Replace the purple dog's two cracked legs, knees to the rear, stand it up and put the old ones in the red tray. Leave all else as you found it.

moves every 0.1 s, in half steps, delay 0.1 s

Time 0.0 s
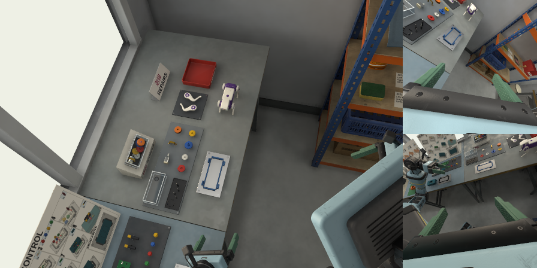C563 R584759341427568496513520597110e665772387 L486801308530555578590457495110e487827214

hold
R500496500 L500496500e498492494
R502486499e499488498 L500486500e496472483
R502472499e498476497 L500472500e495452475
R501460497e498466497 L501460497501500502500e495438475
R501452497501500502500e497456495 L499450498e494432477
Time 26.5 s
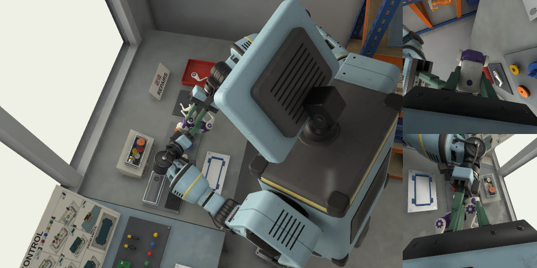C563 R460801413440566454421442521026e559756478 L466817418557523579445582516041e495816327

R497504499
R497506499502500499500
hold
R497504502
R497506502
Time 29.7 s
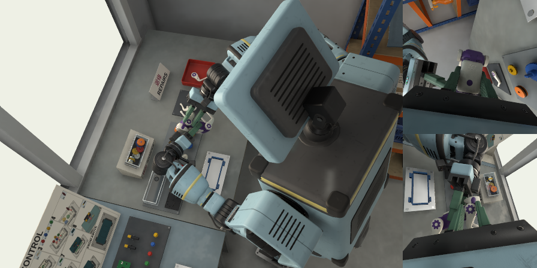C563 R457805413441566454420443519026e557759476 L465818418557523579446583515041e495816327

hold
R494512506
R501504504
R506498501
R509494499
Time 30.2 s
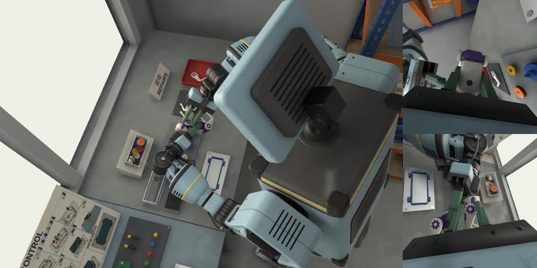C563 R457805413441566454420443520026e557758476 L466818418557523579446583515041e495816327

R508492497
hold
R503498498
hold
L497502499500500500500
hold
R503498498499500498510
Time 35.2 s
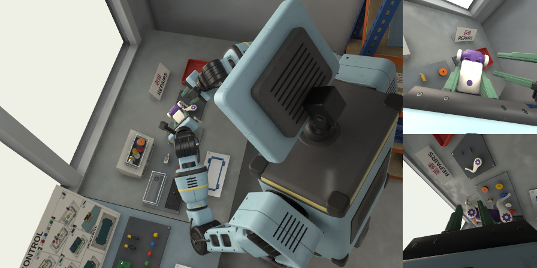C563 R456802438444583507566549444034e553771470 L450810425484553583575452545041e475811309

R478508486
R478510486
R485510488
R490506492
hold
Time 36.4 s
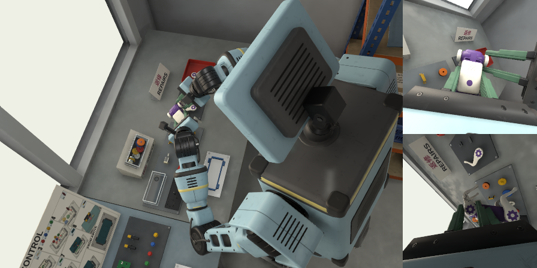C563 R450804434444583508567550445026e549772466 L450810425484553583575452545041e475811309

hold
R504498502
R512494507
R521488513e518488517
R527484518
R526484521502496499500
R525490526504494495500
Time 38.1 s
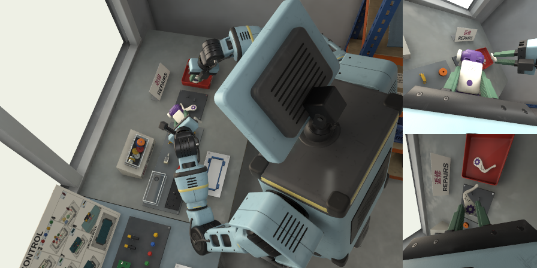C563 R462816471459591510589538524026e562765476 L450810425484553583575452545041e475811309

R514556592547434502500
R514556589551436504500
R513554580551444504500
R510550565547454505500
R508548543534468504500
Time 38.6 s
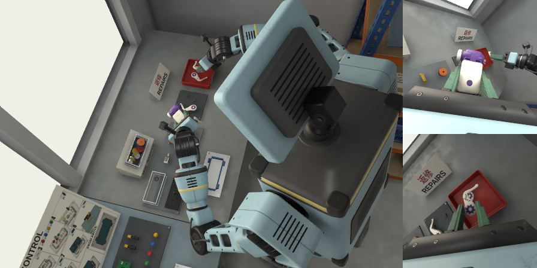C563 R466831495449583522558515580026e569767479 L450810425484553583575452545041e475811309

R505548525521482503500
R502544511510492500500
R499538503
R500528500
R501516497
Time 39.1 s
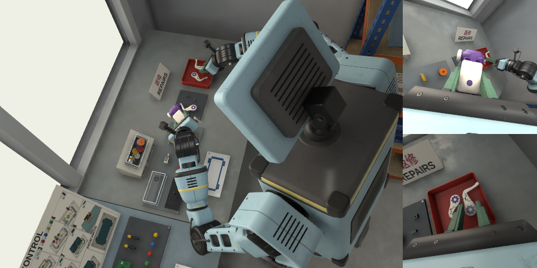C563 R467844502443577528544500590026e569773476 L450810425484553583575452545041e475811309

R502506499
hold
hold
R500500500500494500500
R499494498500486500500
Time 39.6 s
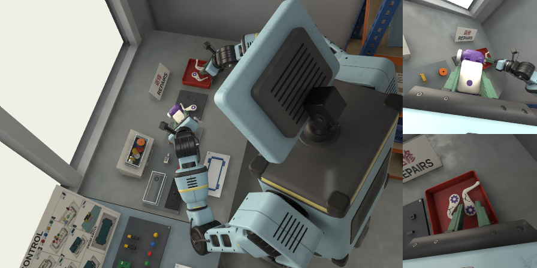C563 R467844502443577527543500590026e569773476 L450811425484553583575452545041e475811309

R501494497498480497500
R502496496494478492500
R502500499492482481500e473476499
R502504499489488473500
R501506497488494467500
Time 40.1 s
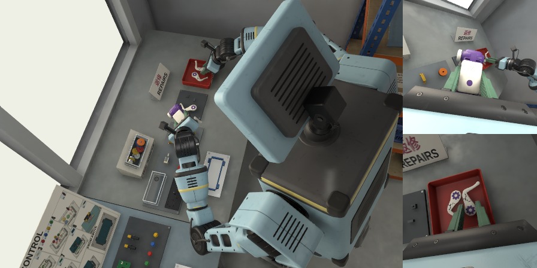C563 R467844502449585514528501596026e565768477 L450810425484553583575452546041e475811309

R501510497488498465500
R501508497490500468500
R502506499492500477500
R500502500495500486500
R500502500
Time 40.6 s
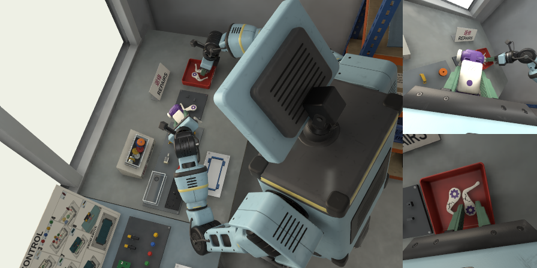C563 R467846501471596506527503596026e551768470 L450810425484553583575452545041e475811309

hold
hold
R500500500500500500512
hold
hold
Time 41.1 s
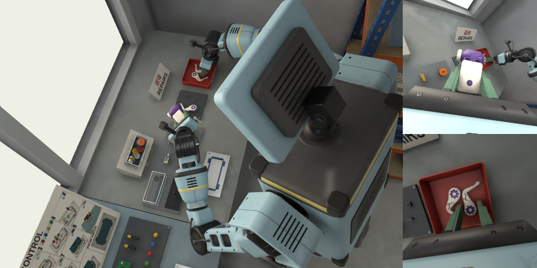C563 R467846501472596506527502596038e550768469 L450810425484553583575452545041e475811309

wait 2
R500492500
R502482499
R502468499
R497462492501498502500
R490462475502492506500
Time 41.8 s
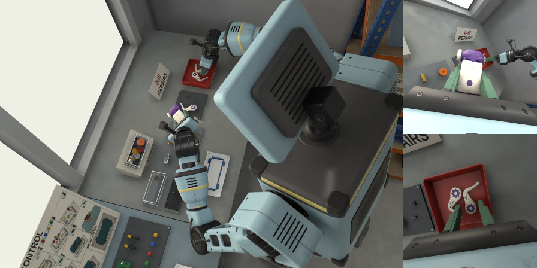C563 R467841501471596506527502596038e553765472 L450810425484553583575452545041e475811309

R485470452501486509500
R477478426502480513500
R469488405503476519500
R469494390504474524500
R472494384504474527500
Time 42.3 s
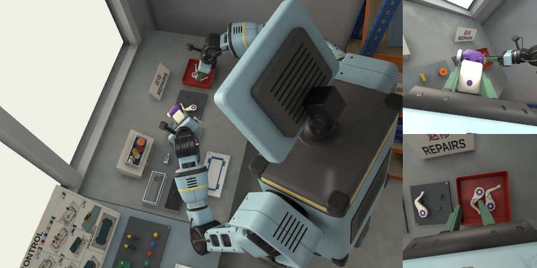C563 R462835486461592504513502599038e558763475 L450810425484553583575452545041e475811309

R476492386502478528500e512508504
R479496394501484526500
R483498415498490523500
R490502439500494517500
R496502466500496510500
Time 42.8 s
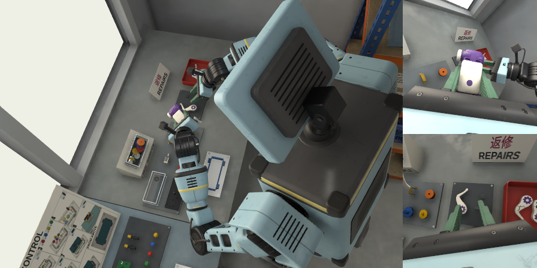C563 R456834456440580497495500600038e561768475 L450810425484553583575452545041e475811309

R499502484499498506500
hold
R500502500
hold
hold
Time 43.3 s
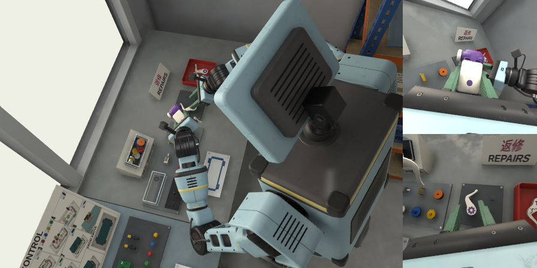C563 R455834453437577496494500600038e562769475 L450810425484553583575452545041e475811309

R499510498
R496520498500498500500
R496532498
R496534498500498500500
R499532498
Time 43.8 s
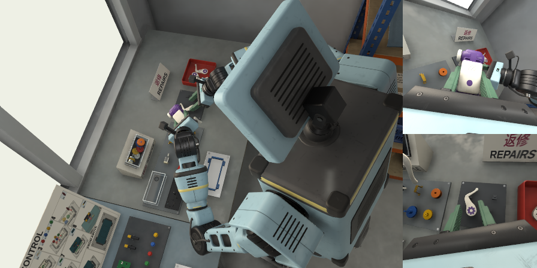C563 R455840453437577495492500600038e560772473 L450810425484553583575452545041e475811309

R500524500
R500514500
hold
hold
hold
R502500499500500500462
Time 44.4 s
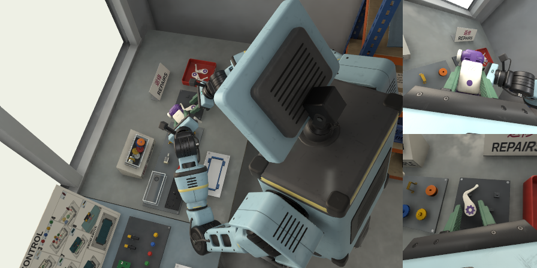C563 R454844453437577495492500600038e560774472 L450810425484553583575452545041e475811309

hold
hold
hold
R500496500
R498490501
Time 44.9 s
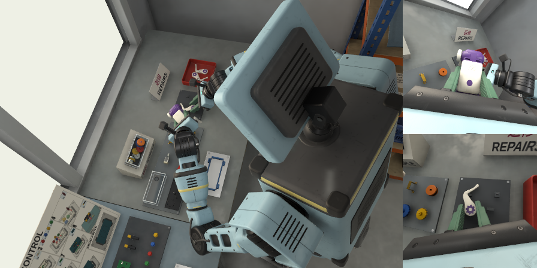C563 R455843452437577495492500600026e560774472 L450810425484553583575452545041e475811309

R498482501
R500476500499502498500e499482506
R499470498493512497500e499482506
R495464496485526496500
R496464493472544495500
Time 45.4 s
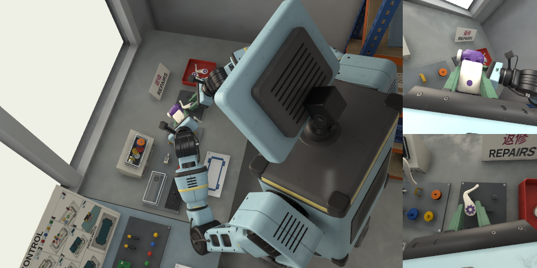C563 R454837452438578497502506600026e560770474 L450810425484553583575452545041e475811309

R493460490461562493500
R495458486454578493500
R495454482448586494500e492512491
R499450481445590497500e492510491
R501442480446590498500e492512491
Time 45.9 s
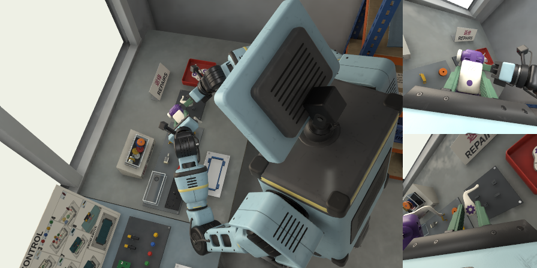C563 R453825448442581503564543564026e559774472 L450811425484553583575452545041e475811309

R506436477445590501500e492514488
R508436473443590502500e492514488
R508432473445588504500e489510488
R510438472449582503500
R505446472457568505500
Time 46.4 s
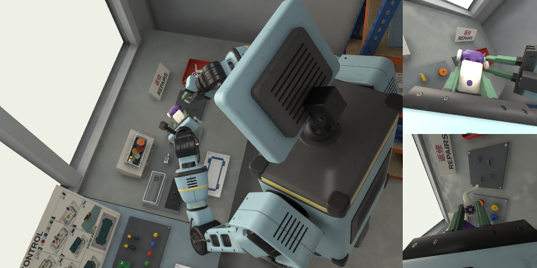C563 R455807441444583507579555475026e556777468 L450810425484553583575452545041e475811309

R498460475467552505500
R490480478478532503500
R486496483491516501500
R486506490497506499500
R491506494
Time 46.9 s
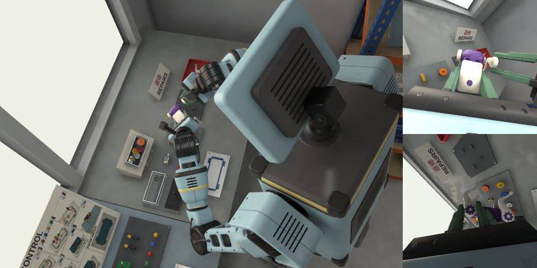C563 R454802436444583508567550445026e552779465 L450810425484553583575452545041e475811309

R496502498
R499500498
hold
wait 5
R497502499501498502500
R493504497501496502500
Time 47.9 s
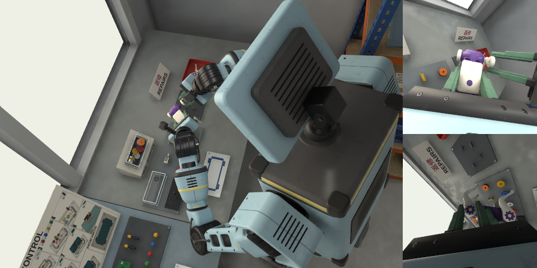C563 R452803436444583508567550446026e551779464 L450810425484553583575452545041e475811309

R495506496
R495504496
R496502498
R496502498
R495504496
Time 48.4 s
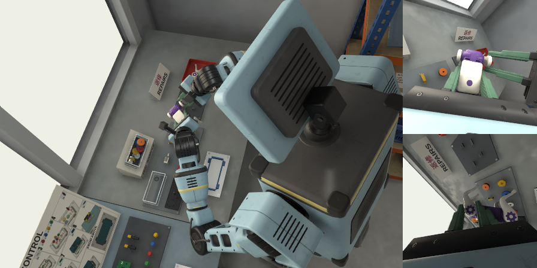C563 R451804435444582507568551447026e550780463 L450810425484553583575452545041e475811309

R494504494
R494504494
R495502496
hold
hold
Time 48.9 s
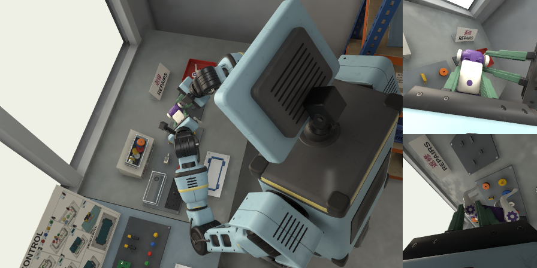C563 R450805434444583508568551447026e549780462 L450811425483554583575452546041e475811309

R493504497
R488508493
R486512490
R485514488 L508494504503504501500
R485514488 L511492505
R484514487
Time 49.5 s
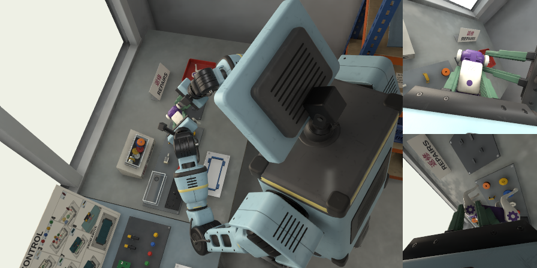C563 R448806433444583508568551447026e547780460 L448812424482555581574453549041e476811309

hold
R493508493
R503500498
R512492504
R513490505
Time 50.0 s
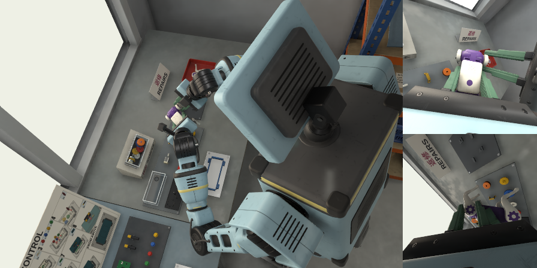C563 R448806433444583508568551447026e547780460 L448812424482555581574453548041e476811309

R513492505
hold
R504498502
R503498501499498498500
hold
